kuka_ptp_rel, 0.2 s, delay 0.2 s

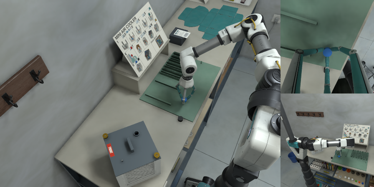R joints 94 71 -123 104 -97 61 50, 407 -359 54, 0 0 -100, -96 26 0, 29, tips 0 -20 199, 18 10 199, -19 11 199. Torso joints 492. Base. Camera 145 506 1217, 36 -52 -78, -87 -49 -7

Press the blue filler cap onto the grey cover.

PTP_REL {A1 0.91, A2 -3.27, A3 1.33, A4 1.50, A5 0.79, A6 1.76, A7 -6.76}
GRIP(13.7)
SET_index({index_x -1.3, index_y -1.0, index_z -0.2})
